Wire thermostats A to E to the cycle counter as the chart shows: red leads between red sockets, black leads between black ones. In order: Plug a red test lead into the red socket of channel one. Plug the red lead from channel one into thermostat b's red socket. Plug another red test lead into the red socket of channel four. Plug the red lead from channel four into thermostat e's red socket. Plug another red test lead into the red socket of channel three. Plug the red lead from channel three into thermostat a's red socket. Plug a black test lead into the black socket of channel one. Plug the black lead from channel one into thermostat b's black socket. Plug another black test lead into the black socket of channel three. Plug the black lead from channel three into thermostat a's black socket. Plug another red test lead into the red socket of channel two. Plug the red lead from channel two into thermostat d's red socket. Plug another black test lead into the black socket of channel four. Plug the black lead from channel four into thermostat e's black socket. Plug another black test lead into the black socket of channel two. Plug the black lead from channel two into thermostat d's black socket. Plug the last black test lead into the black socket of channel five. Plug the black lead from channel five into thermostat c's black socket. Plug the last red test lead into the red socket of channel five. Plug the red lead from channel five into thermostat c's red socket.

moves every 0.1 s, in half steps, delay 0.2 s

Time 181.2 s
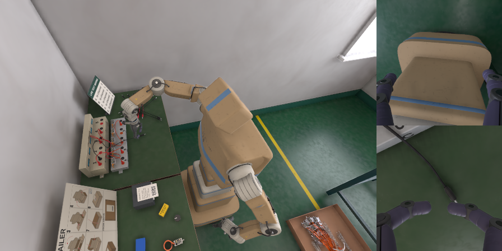C552 R420759428505600499516500599022t500481630i500519631e460671456 L570846302506596526406515468126t500575646i500426647e606738285

hold
hold
R500496500
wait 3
B499499502
B496494507
B491487514
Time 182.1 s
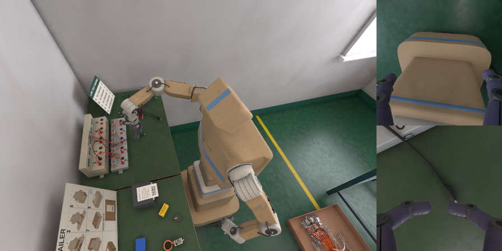C552 R420759428505600499516500599022t500481630i500519631e460671455 L570846302506596526406515468126t500575646i500426647e605738285

B487480522
R504498506498500499500 B483474530
B479468536
B475463542
B473458547
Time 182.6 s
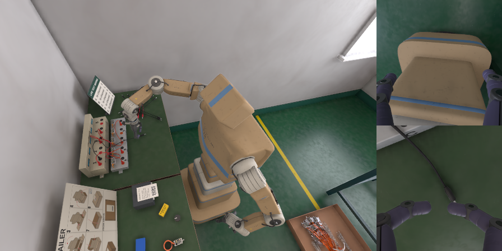C552 R420759428505600499509500600022t500481630i500519631e458671459 L578846313505596526409515462126t500575646i500426647e615738298

B470453553
B468449556
B468448557
B466446560
B466446560
